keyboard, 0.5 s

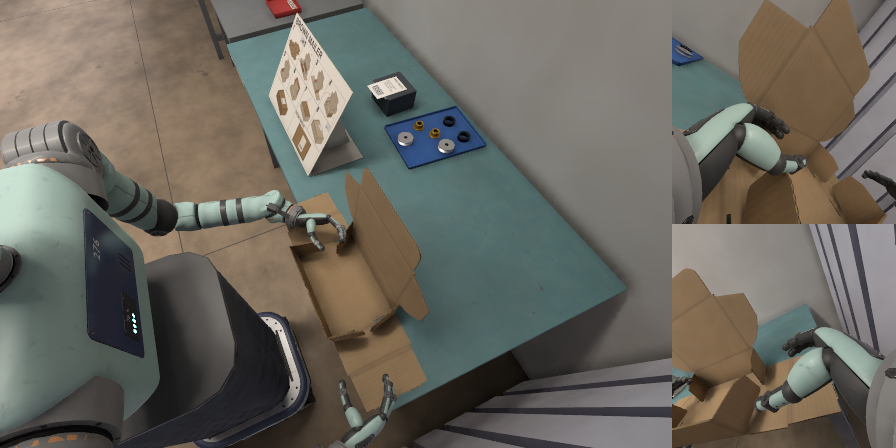R 37 716 46, -9 28 96, 100 0 10, 74, tips 12 -4 104, 18 83 105, 3 83 105. L -33 726 362, 41 3 -91, -91 9 -40, 39, tips 16 -15 104, 18 -67 105, 5 -67 105. Base. Camera 1589, -2 87 50, 100 3 0

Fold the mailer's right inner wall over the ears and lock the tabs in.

R> a56 f49 s32 i15 e2 j1 x1 L> z3
